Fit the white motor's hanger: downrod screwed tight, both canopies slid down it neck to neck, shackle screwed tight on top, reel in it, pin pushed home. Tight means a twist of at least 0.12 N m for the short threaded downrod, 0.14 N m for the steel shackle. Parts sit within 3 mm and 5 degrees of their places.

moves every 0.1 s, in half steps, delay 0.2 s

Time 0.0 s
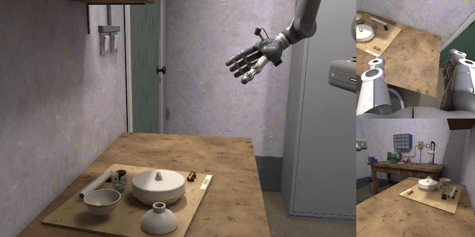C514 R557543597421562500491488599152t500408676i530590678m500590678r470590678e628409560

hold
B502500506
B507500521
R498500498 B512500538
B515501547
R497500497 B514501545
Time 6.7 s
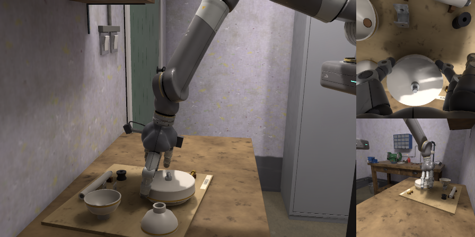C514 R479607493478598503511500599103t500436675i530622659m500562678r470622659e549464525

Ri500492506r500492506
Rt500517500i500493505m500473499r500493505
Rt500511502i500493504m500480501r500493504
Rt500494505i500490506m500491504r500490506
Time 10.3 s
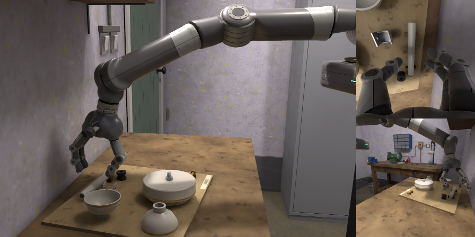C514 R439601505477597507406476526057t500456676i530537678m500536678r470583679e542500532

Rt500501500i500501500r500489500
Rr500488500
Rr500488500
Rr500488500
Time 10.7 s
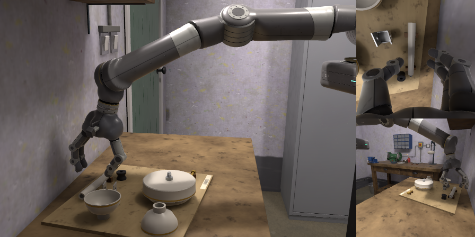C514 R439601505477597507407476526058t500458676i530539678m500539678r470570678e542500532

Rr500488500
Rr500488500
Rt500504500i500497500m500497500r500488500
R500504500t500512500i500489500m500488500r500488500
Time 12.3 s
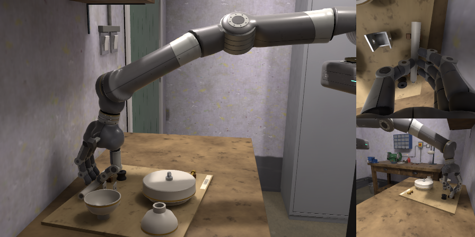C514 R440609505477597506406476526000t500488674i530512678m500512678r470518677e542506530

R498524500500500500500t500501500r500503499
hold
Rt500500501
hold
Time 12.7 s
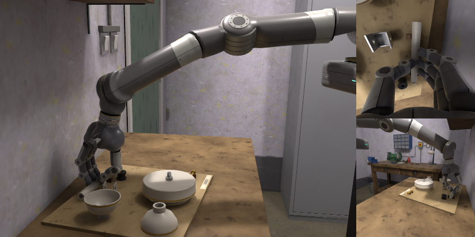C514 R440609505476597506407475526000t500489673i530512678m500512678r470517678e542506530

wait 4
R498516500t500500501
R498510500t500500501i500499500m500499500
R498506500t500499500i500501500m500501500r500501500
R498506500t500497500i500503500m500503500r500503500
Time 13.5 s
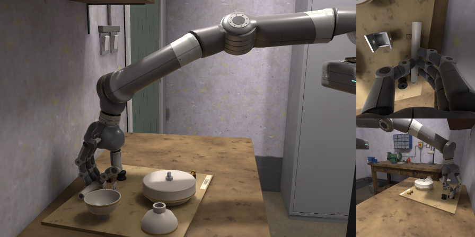C514 R440609505476597506407476526000t500489673i530512678m500512678r470518677e542506530

R498506500t500496500i500505500m500505500r500505500
Rt500491501i500510500m500511500r500508500
R500508500t500478502i500517500m500517500r500515501
R500514500t500475503r500511501
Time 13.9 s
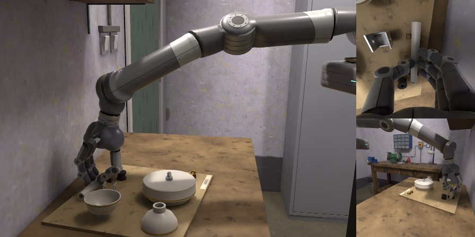C514 R439609505477597506407476526006t500486673i530515678m500515678r470522677e542506530

R498516500t500480502r500505501
R500510500t500494501r500499500
Rt500501500
Rt500503500r500499500
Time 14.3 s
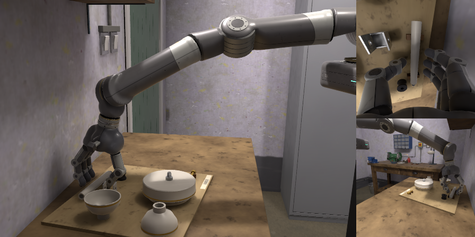C514 R439612505477597506407476526044t500463676i530530678m500531678r470533678e542508530

hold
R498502500
Rt500502500
hold
Rt500504500i500497500m500497500r500496500
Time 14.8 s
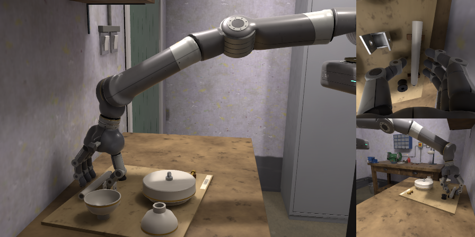C514 R439612505477597506407476526042t500466675i530531678m500531678r470532678e542508529

R500502498t500511500i500489500m500489500r500488500
Rt500511500i500489500m500489500r500488500
R498500498t500511500i500489500m500489500r500488500
R498500500500502500500t500511500i500490500m500490500r500495500
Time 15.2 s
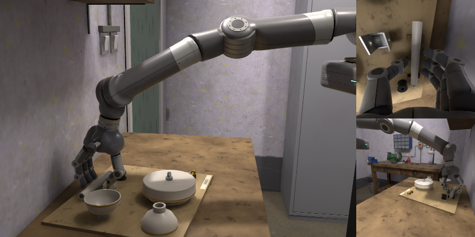C514 R439612505477597506407476526030t500472676i530525678m500525678r470525678e542508529

R500500500t500499500i500496500m500496500r500495500
R500500500500500500500t500504498i500499499m500499499r500497498
Rt500514494i500495497m500494497r500492497
Rt500524490i500490496m500490496r500489496
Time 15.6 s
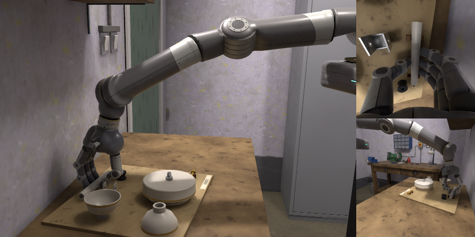C514 R439612505477597507407476527018t500477676i530518678m500518678r470518679e542508529

Rt500525488i500488495m500488495r500487495
Rr500486495
Rt500524489
hold
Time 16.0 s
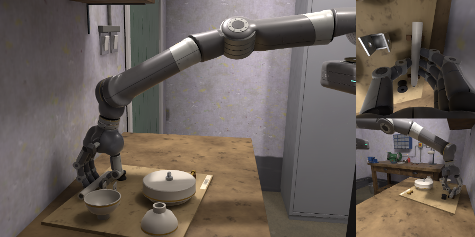C514 R439613505477597506407476527015t500479675i530518677m500517677r470517678e542509529

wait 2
R500486502
R502470502500498500500
R506446501506496499500
R513424495514492497500
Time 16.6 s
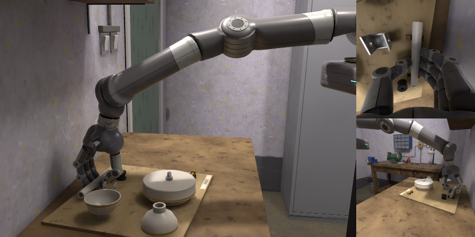C514 R439611505477597507407476527015t500480675i530518677m500517677r470517678e542508529

R530412489529484492500e501420477
R546414486545476489500
R554426483551472489500
R557444482553470491500
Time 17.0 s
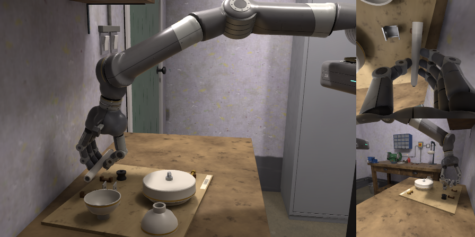C514 R444594504479596520404476514015t500480675i530518677m500517677r470517678e542494530

R560456483556466494500
R562464483557464498500
R562470483558464502500
R560476483556464504500
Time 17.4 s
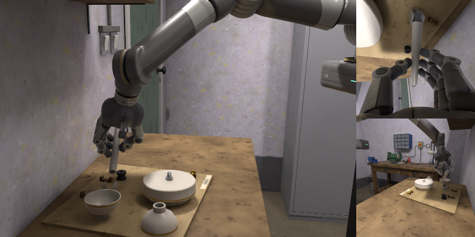C514 R456582501473582550404481480015t500480675i530518677m500517677r470517678e544479518

R556478484553462511500
R556480484552458516500
R558482484549456520500
R560484485544454525500
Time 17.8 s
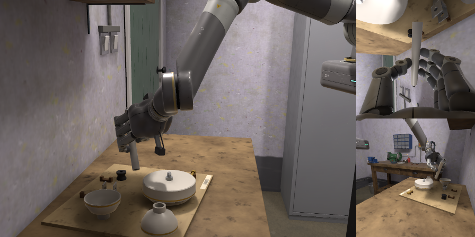C514 R469577498451555567416489447015t500480675i530518677m500517677r470517678e549470505

R565490486541452530500e523504434
R571496487535450531500e520524430
R573510487527452529500e520536428
R570516485519456524500e520552428
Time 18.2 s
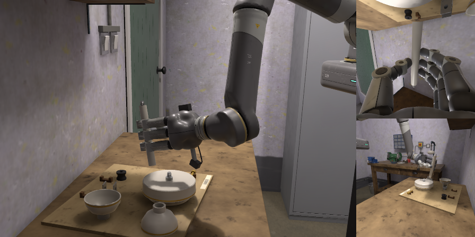C514 R482573494420521556442496418015t500480675i530518677m500517677r470517678e555466491

R554518486514468517500e515550444
R533514491506482511500
R514508497503492505500
hold
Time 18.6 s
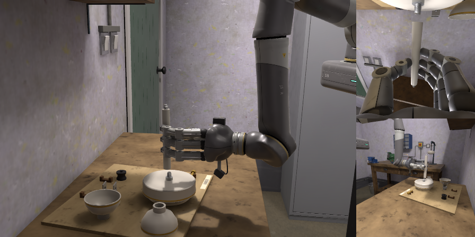C514 R495575491405502531469500405015t500480675i530518677m500517677r470517678e559475477

hold
hold
R502502502
R502504502
R502506500
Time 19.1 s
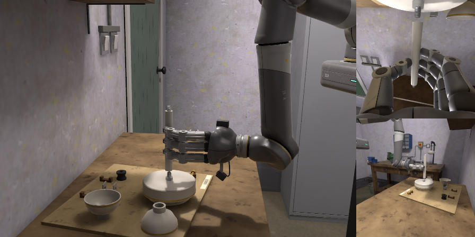C514 R496576490404500529471500404015t500480675i530518677m500517677r470517678e559477475

R500506500502500502500
R500508500
R500510500
R502510500
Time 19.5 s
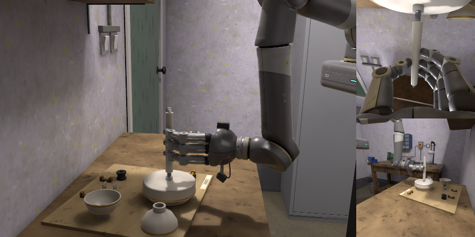C514 R496577491404499529471501404015t500480675i530518677m500517677r470517678e559479474

R502510500
R500508500
R500504500
hold
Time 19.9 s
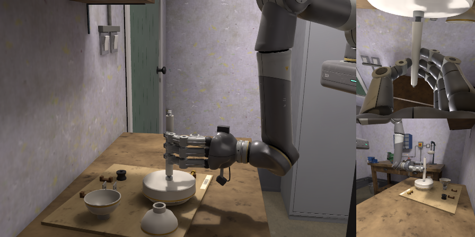C514 R496580491404499529471501404015t500480675i530518677m500517677r470517678e559482473

hold
R500502500t500518492i500493498r500492497
Rt500511498i500504503m500499501r500502501
Rt500482508i500542507m500520505r500537507
R500502500t500450508i500574499m500551506r500583495
Rt500433501i500586482m500562501r500586485
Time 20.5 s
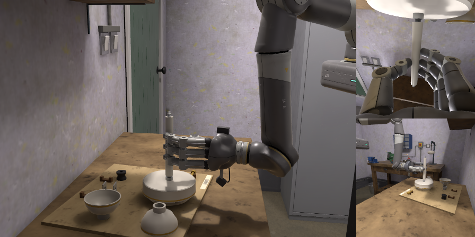C514 R496580491404499529471501404015t500480675i530519678m500518678r470518678e559482473

Rt500447495i500557480m500544496r500565474
Rt500468491m500527493r500532480
Rt500485494i500516489r500515489
Rt500492497i500512491r500508494
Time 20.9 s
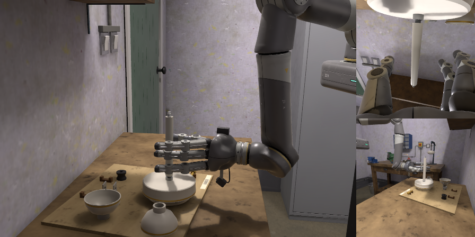C514 R496580491404499529471501404132t500423682i530606670m500577682r470608670e559482473

R500500500500500498500t500500498i500509493m500498499
R500496500496500493500t500510499i500504496m500489499
R500492502495498487500m500489500
R499486504493496475500t500511499m500489499
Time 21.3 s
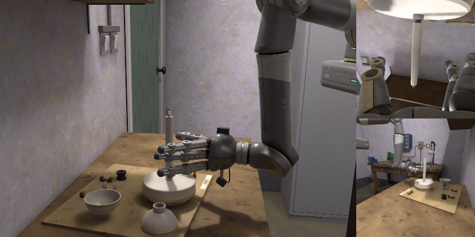C514 R496580491404500529471501404152t500409677i530623659m500588678r470624658e559482473

R497480505488492464500t500508500m500488500e491400582
R497476503487488458500t500507500m500488500e500384598
R497476505489482455500t500506500m500487500
R497476505490478455500t500507500m500488500
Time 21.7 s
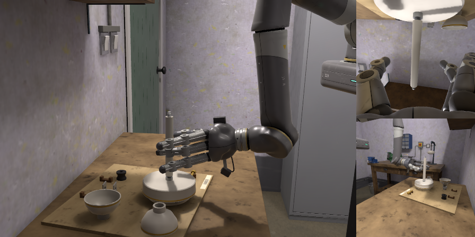C514 R496578491405518525474500403126t500423676i530620661m500572678r470623658e557467484

R497478505490476455500t500507499m500488500e538394604
R497480503493472457500t500508499m500488500e540408604
R497482505496470460500t500509500m500488500e545424587
R497482505498468462500t500509500m500488500e547436570
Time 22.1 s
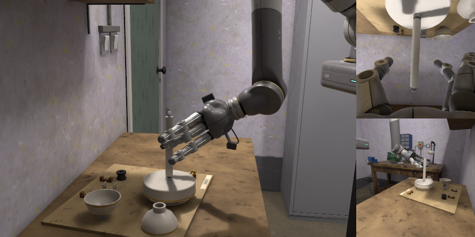C514 R495574491413549510489500401103t500430676i530619662m500557678r470623658e563444505

R497484505500464463500t500510500m500488500
R495482505503462465500t500510500m500488500
R493484506505462464500t500510500m500488500
R493486504507460466500t500510500m500490500
